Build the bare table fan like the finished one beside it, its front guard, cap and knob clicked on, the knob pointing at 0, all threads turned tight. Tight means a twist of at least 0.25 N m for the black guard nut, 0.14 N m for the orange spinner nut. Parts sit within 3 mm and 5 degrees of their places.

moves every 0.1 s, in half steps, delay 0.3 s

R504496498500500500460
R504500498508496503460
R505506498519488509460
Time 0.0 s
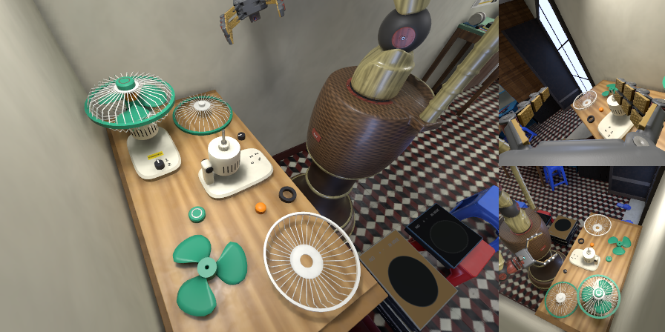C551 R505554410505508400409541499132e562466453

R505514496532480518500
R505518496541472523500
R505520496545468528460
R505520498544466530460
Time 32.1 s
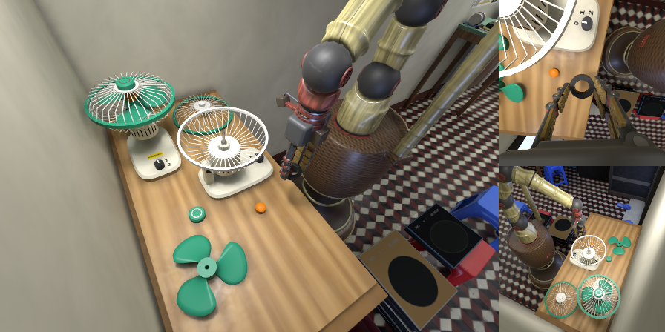C551 R534612344499600500573501568051e598491410

R484444509500460500500
R483454510500460500500
R481462511500460500500
R475466513500460500500
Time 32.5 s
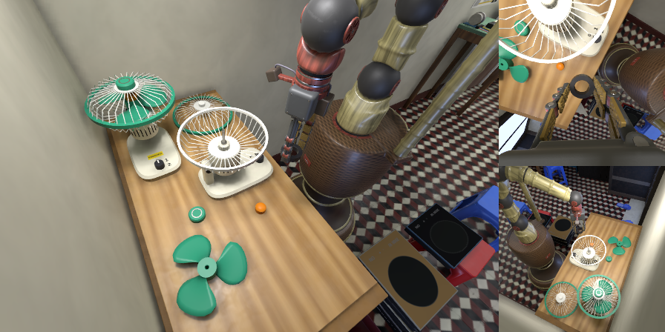C551 R530597346500600500552500585051e601489414

R468470517500462500500
R450472520500462500500
R431474527500462500500
R412482533500466500500
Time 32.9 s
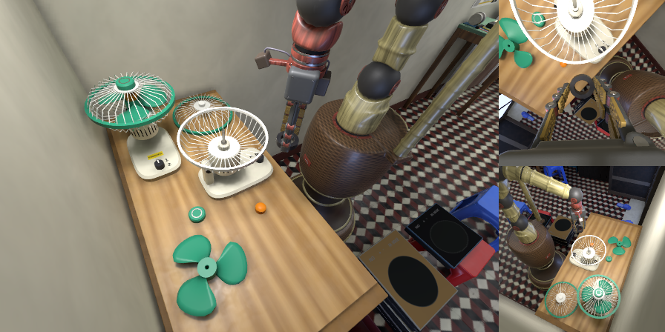C551 R526589348500600500526500597051e601488415

R401488538500472500500
R408494535500480500500
R427496528501486502500
R462500517
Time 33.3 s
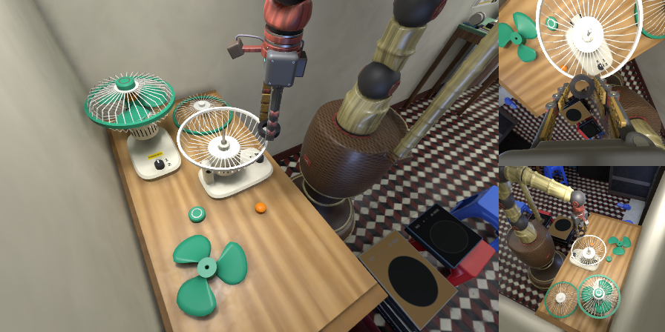C551 R513584352500600500500500600051e595489413

R490504507
R503504501
R503504503
hold
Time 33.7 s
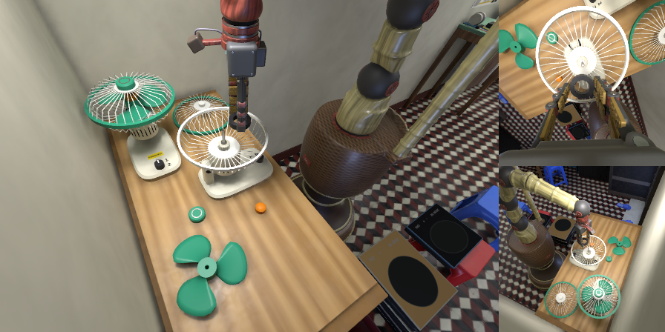C551 R497584358501600500489500599051e586492411

R499502503
R501498502
hold
hold
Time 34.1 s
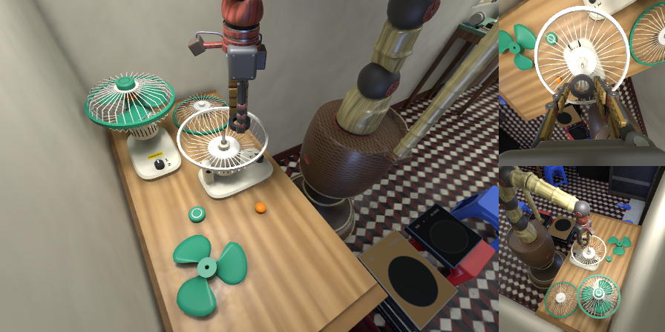C551 R497586358500600501489499599051e585492410

hold
R479498503500492500500
R457502502500484500500
R450514501500480500500
